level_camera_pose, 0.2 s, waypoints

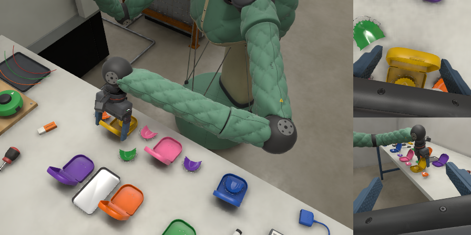R -323 622 1079, 41 7 -91, -86 -29 -41, 110. L -207 818 594, -20 94 -28, -82 0 57, 98. Camera 867, 1 79 62, 100 -1 0
R419655520541507409414471459110 L448704399480594472418500557098

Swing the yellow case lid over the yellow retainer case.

R419656520541507409414471459110 L448705399480594472418500557078
